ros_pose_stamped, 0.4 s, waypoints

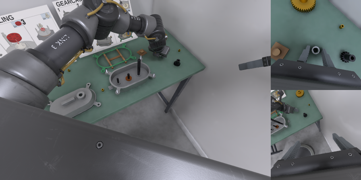R 490 -295 282, 44 24 -86, 48 -88 0, 110. L 720 25 23, 49 -14 -86, -28 -96 0, 40. Base. Head 16 60. Camera 115 18 588, 48 14 -87, 27 -96 0
right_pose: {position: {x: 0.4899, y: -0.2952, z: 0.2823}, orientation: {x: -0.936, y: -0.238, z: -0.252, w: 0.066}}
right_gripper: {position: 0.1100}
left_pose: {position: {x: 0.7198, y: 0.0251, z: 0.0233}, orientation: {x: 0.955, y: -0.135, z: 0.262, w: 0.037}}
left_gripper: {position: 0.0400}
base: {forward: 0.0000, left: 0.0000, turn_left: 0.000}
head: {pan: 0.274, tilt: 1.046}

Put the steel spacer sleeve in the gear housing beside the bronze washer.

right_pose: {position: {x: 0.4897, y: -0.2951, z: 0.2825}, orientation: {x: -0.936, y: -0.238, z: -0.252, w: 0.066}}
left_pose: {position: {x: 0.7197, y: 0.0252, z: 0.0237}, orientation: {x: 0.955, y: -0.135, z: 0.263, w: 0.037}}
left_gripper: {position: 0.0000}
